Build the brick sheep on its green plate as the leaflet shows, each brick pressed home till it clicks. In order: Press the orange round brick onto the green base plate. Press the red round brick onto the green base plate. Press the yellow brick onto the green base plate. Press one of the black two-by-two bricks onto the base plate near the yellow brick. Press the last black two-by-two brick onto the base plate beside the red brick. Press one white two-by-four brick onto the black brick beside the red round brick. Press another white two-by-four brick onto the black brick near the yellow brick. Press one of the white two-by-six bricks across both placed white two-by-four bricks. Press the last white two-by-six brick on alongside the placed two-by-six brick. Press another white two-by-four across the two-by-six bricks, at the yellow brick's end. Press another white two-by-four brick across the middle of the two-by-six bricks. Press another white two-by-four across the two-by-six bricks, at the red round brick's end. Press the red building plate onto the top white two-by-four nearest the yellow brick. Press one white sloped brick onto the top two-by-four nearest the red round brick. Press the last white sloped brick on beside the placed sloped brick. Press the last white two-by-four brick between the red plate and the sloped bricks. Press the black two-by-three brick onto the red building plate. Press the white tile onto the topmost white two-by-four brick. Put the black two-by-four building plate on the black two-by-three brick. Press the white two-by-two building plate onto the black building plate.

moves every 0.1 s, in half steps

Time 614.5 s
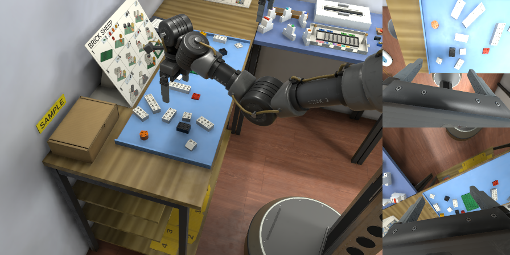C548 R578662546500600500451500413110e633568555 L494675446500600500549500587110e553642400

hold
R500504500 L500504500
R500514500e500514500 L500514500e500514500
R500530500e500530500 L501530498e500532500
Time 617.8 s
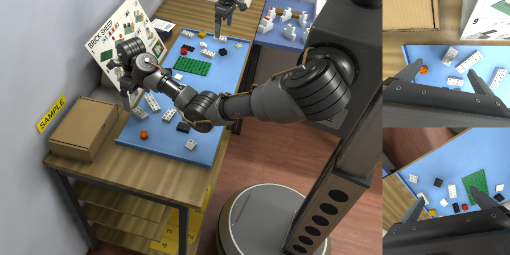C548 R540694567500600500451500413110e596599576 L456707467500600500549500587110e516673421

B520500500
B507500502
B500500510
B499500523
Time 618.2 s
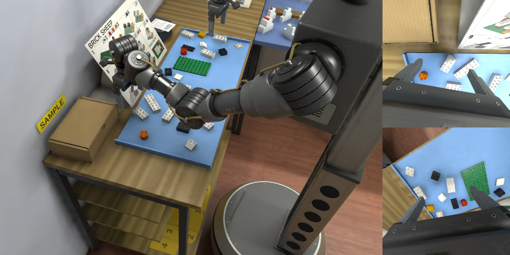C548 R535693569500600500452500412110e590599578 L452707468500600500548500588110e511673423

R499498497 L500500496 B499500536
R492502498 B500500547
R492502498 L495504496 B500500557
B501500566
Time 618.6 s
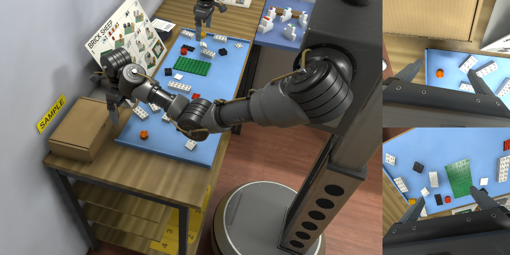C548 R516693558500600500464500407110e570599574 L448707446500600500536500593110e513673409

R500498496 L502498496 B500500571
L502498496 B500500576
B500500577
B500500579
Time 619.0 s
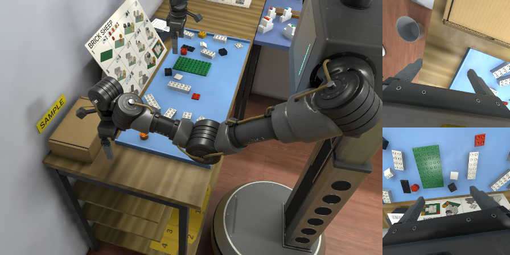C548 R490693533500600500485500401110e538599561 L448706409500600500515500599110e519673388

B500500576
B500500572
B500500565
B500500557
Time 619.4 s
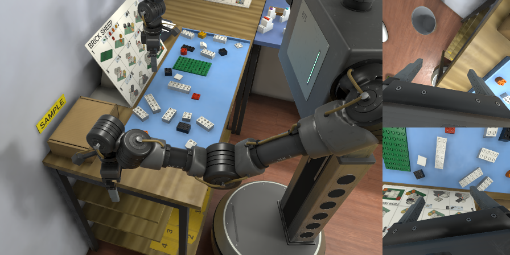C548 R470693505500600500506500400110e511599542 L455706374500600500493500600110e529673369

B500500548
R501500503 L498500504 B501500537
R503500504 B501500525
B500500513
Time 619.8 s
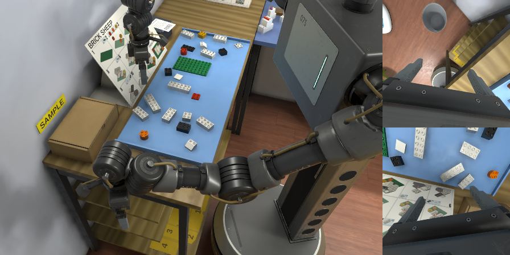C548 R462693488500600500518500402110e498599530 L462707357500600500482500598110e536673360

R502500505 L500498504
hold
hold
hold
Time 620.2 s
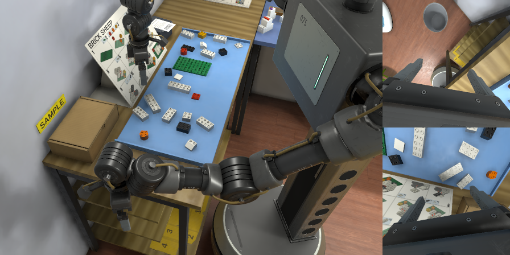C548 R462693488500600500519500402110e498599530 L462706357500600500481500598110e536673360

hold
hold
hold
R501506487500496500500
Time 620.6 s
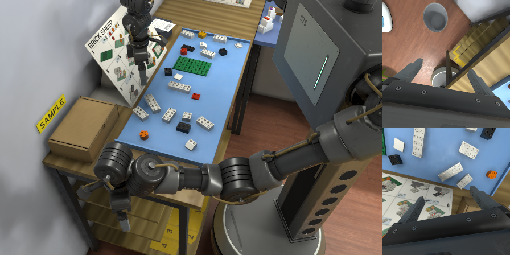C548 R461693488500600500519500402110e498599530 L462706356500600500481500598110e536673360

R503512470500490500500
R503520455500478500500
R505522447500468500500
R505524447500460500500
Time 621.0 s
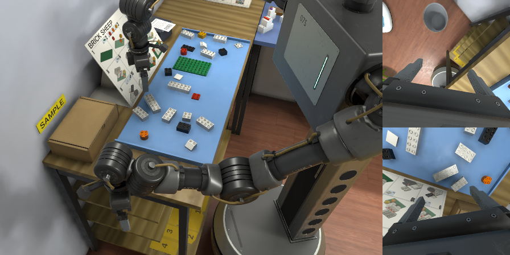C548 R462696482500600500528500404110e495601524 L462706357500600500481500598110e536673360

R504522449500458500460
R505522452500458500460
R504522449500458500460
R504522449500458500460e485504456
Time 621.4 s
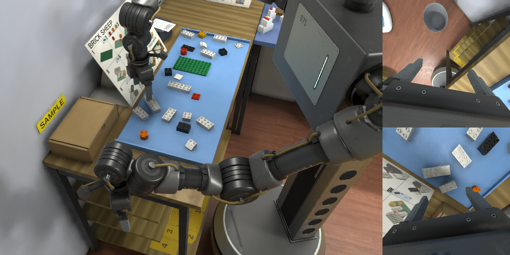C548 R463701470500600500557500418084e492604516 L462706357500600500481500598110e536673360

R504522449500458500461e486502454
R504520449500458500500
R503520451500458500500
R506522450499458502500
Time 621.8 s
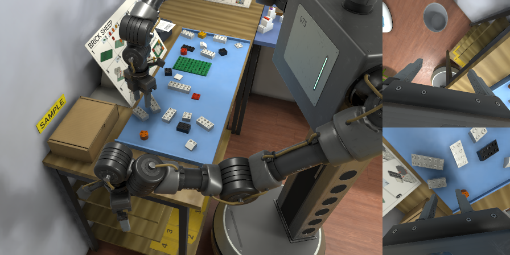C548 R463705460500600500578500438045e489605506 L462706356500600500481500598110e536673360

R505522452499458502500
R505522452500458500500
R503522451500458500500
R504524449500458500500
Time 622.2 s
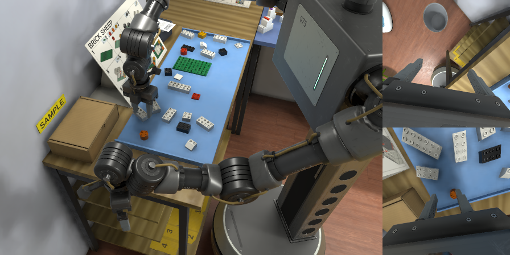C548 R464709452500600500592500460045e488607497 L462706357500600500481500598110e536673360

R505526452500458500500e494508446
R504536458500460500500
R502544468500464500500
R502544481500476500500
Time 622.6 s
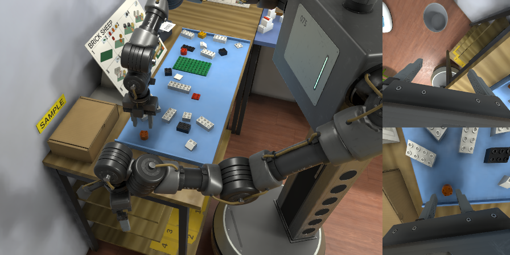C548 R465716443500600500599500487045e487611486 L462706356500600500481500598110e536673360

R500532491
R500518500
hold
hold
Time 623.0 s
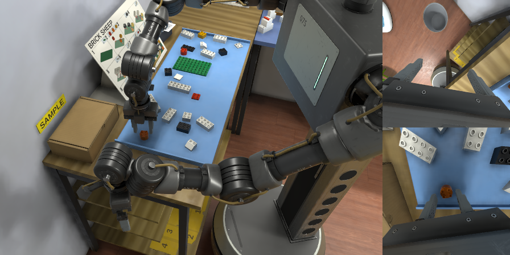C548 R465721441500600500600500494045e487614484 L462706356500600500481500598110e536673360

hold
R500512500
R500524500498498499500
R503530499
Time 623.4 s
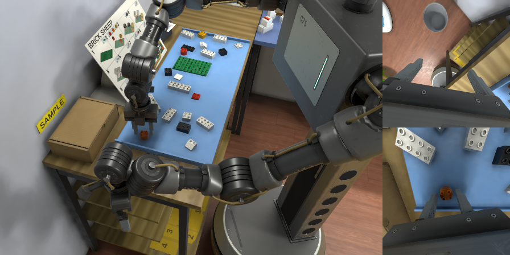C548 R465724441500600500600500495045e487616484 L462706356500600500481500598110e536673360

R500522500
R502516501
R500506500
R501502498
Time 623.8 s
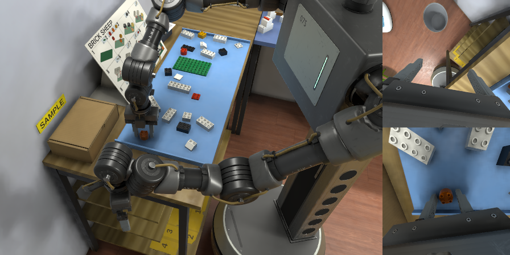C548 R465727441500600500600500495045e488619484 L462706356500600500481500598110e536673360

hold
R500500500499500502460
R500500500499500502460
R500500500500500500460
R500500500500500500467
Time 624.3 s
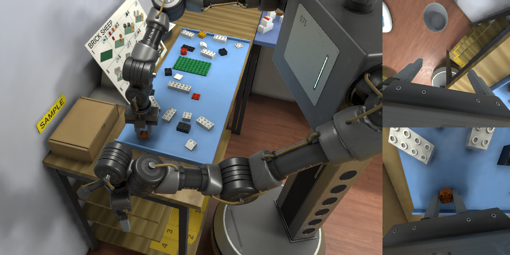C548 R465727441500600499600500495030e488619484 L462706356500600500481500598110e536673360

hold
hold
R502492501
R502480501
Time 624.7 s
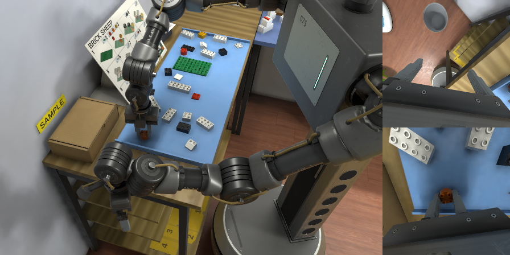C548 R465726441500600499600500495029e488618484 L462706356500600500481500598110e536673360

R503464512
R509452533501502498500
R515456562501504498500e501456564
R523472588500506500500e504464586
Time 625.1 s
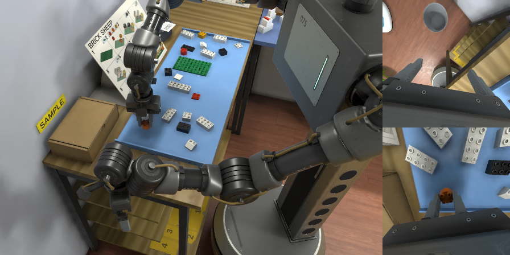C548 R467718449500600500600500493029e487612492 L462706356500600500481500598110e536673360

R527490608500506500500e512488607
R529498613500506500500e520508618
R529500613501506498500
R530498611501508498500e537510614
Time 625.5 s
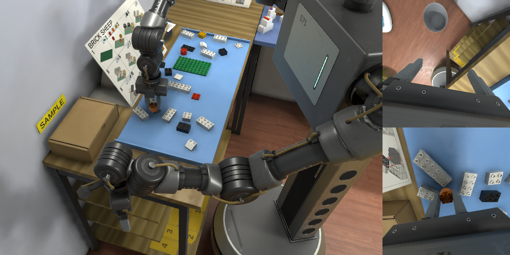C548 R473718471500600500599500489029e491611514 L462706357500600500481500598110e536673360

R530496611500508500500e541506610
R530498611500508500500e547506606
R530498611500506500500e550498596
R530498611500506500500
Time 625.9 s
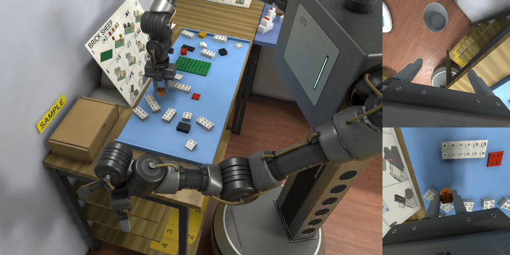C548 R479717493500600499599500484029e500612535 L462706357500600500481500598110e536673360

R528496610500506500500e566504595
R528498610500508500500e569510588
R529498613501508498500
R529496613502508501500
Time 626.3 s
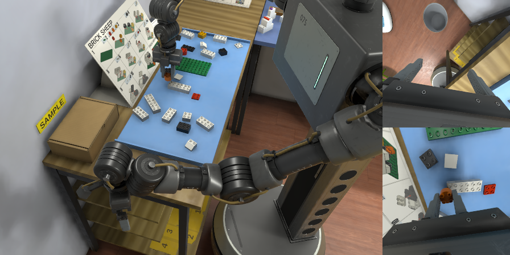C548 R484717515500600499598500479029e514612553 L462706357500600500481500598110e536673360

R530498611502506501500
R528498610500506500500
R528498610500508500500
R528496610500508500500
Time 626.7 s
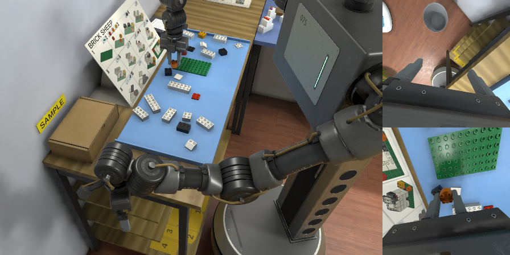C548 R490716537500600499597500474029e529612565 L462706356500600500481500598110e536673360

R530498611500508500500
R528498610500506500500
R525510593
R517530568503504499500
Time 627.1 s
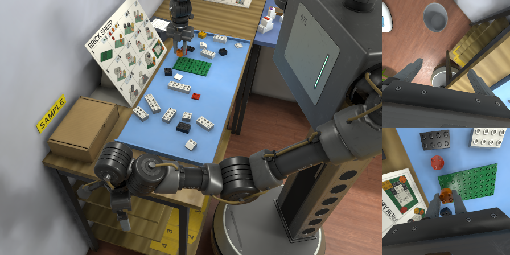C548 R495717557500600499596500471029e542612573 L462706357500600500481500598110e536673360

R510540540
R503536517
R502522505
R500510500
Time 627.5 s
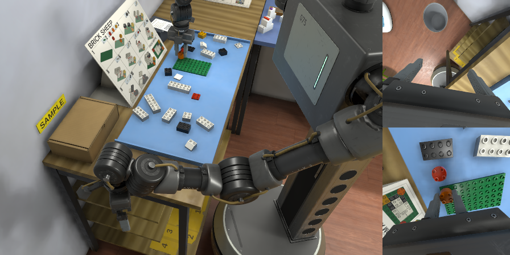C548 R496723561500600500595500470029e542614572 L462706356500600500481500598110e536673360

R500502500499500502500
hold
hold
R501502498
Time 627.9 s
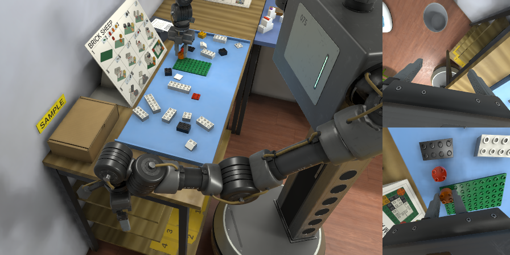C548 R496724561500600500595500470029e542614573 L462706357500600500481500598110e536673360

R503504499
R503506499
R500506500
hold
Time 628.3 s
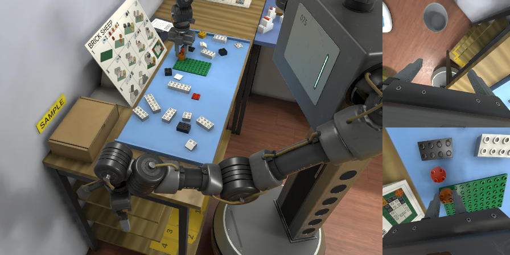C548 R496725561500600500595500470029e542615572 L462706357500600500481500598110e536673360

R500502500
R500502500
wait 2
R500508500
R500516500
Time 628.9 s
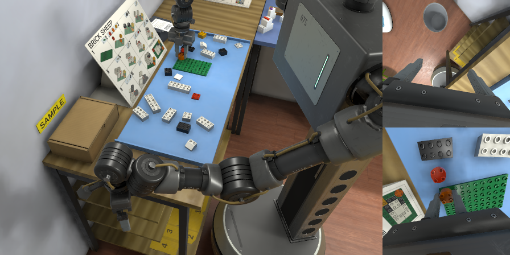C548 R496725561500600500595500470029e541615572 L462706356500600500481500598110e536673360

R500524500
R500528500
R500530500
hold
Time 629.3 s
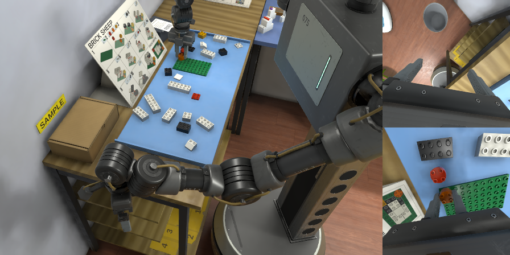C548 R496726561500600500595500470029e540615572 L463706356500600500481500598110e536673360

hold
hold
hold
R502520501
R502508501
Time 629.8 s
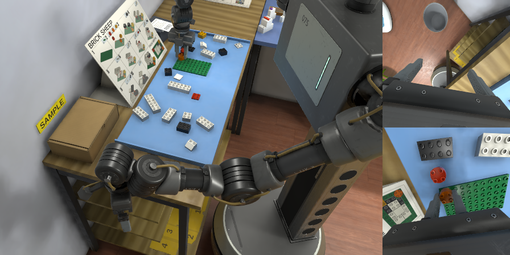C548 R496726561500600500595500470029e541615572 L463706356500600500481500598110e536673360

R500504500
R500500500500500500512
hold
hold
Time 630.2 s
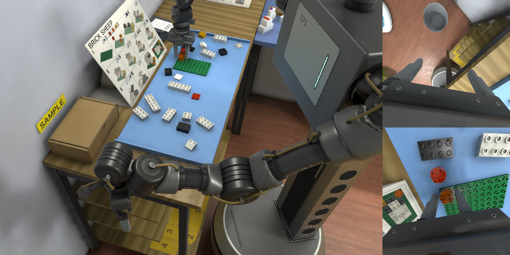C548 R496726561500600500595500470041e541615572 L462706356500600500481500598110e536673360

R501498498
R501496498
R500484500
R501470503
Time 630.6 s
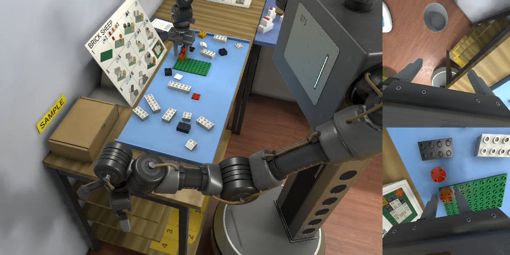C548 R496724561500600500595500470041e542615572 L462706357500600500481500598110e536673360

R504462520
R508464539500498500500
R511482556
R511498561500498500504
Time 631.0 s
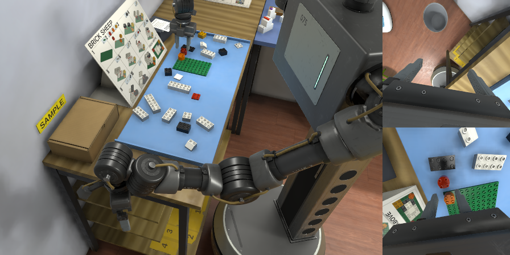C548 R498718569500600500596500471041e547613575 L462706356500600500481500598110e536673360

R508514544
R505520522
R502516505
hold
